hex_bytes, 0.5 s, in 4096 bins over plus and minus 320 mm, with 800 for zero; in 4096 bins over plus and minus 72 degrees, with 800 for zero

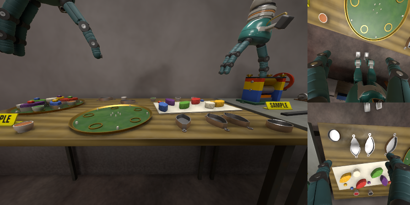R 311 -21 367, -8 100 2, -99 -8 -9, 126, tips 0 -75 146, 12 74 147, -12 74 147. L -203 -59 238, 0 100 0, 96 0 26, 126, tips 0 75 145, 12 -74 147, -12 -74 147. Base. Camera 166, 0 23 97, 100 0 0

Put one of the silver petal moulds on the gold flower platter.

7B27E086C8698237BF000800800800800800800800800800800800800800800800000800800800800800800800800800800800800
